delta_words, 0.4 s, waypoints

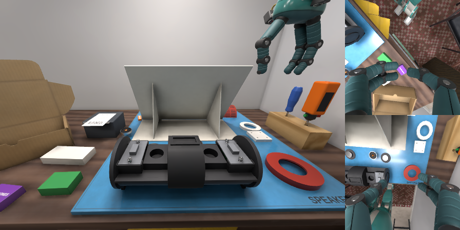R 251 3 299, -1 100 -1, 99 1 13, 66, tips 0 -42 146, 12 41 147, -12 41 147. L -286 76 91, 1 100 1, -66 1 -75, 15, tips 0 17 129, 12 -15 131, -12 -15 131. Base. Head -9 23. Camera 1074, 0 39 92, 100 0 0

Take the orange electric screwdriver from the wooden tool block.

R right 139 up 12 away 53 cw 6 open 1t500499500i500500500m500500500 L right 0 open 1t500500500i500500500m500500500 B500500500
